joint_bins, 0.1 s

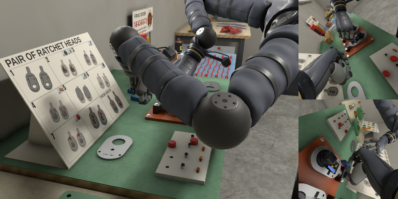R joints 101 19 -111 131 38 -51 37, 387 67 79, 50 -1 -87, 1 100 0, 2, tips 18 34 107, 18 57 108, 7 44 65, -10 42 57, -21 41 52. L joints 51 62 -43 112 105 -81 -46, 430 223 103, -1 0 -100, 0 100 0, 0, tips 18 -38 106, 19 -56 108, 6 -43 74, -10 -40 66, -22 -39 60. Torso joints 687. Base. Camera 195 964 422, 27 -89 -37, -96 -29 0

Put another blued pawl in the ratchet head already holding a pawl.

123 128 125 127 120 128 129 0 128 128 128 128 128 128 128 128 128 128 128 128 128 128 128 128 128 128 128 128 128 128 0 128 128 128 128 128 128 128 128 128 128 128 128 128 128 128 128 128 128 128
